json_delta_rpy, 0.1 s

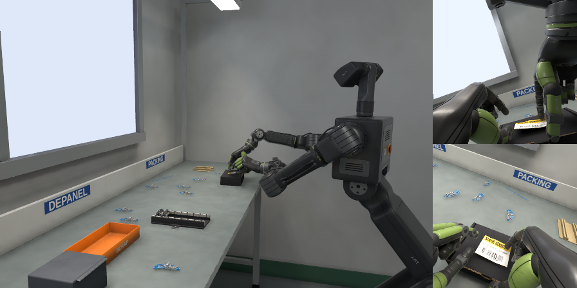R 635 -51 59, -19 33 -92, 91 40 -4, 43, tips 15 8 125, 15 88 125, 6 44 75, -10 40 66, -21 39 60. L 609 12 75, 83 8 -55, -47 -42 -78, 9, tips 10 -29 123, 15 -63 126, 7 -44 74, -10 -40 66, -22 -39 60. Base. Camera -272 1454 444, 57 -81 -14, -82 -57 1

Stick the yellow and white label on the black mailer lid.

{"right": {"position": {"x": 0.2, "y": 0.1, "z": -0.8}, "grip": 0.47}, "left": {"position": {"x": -0.7, "y": 1.1, "z": 0.1}, "grip": 0.09, "thumb": {"thumb_x": 3.0, "thumb_y": -0.3, "thumb_z": 1.1}}}
